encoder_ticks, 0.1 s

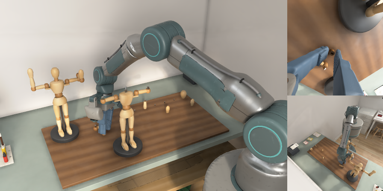R joints -31 66 67 14 52 -31, 586 385 35, -16 12 -98, -78 59 20, 21. Torso joints 269. Camera -488 466 844, 83 -20 -51, -23 -97 0
1698,2797,2808,2205,2644,1696,21,269

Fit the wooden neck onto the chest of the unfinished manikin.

1698,2809,2806,2207,2634,1693,21,269
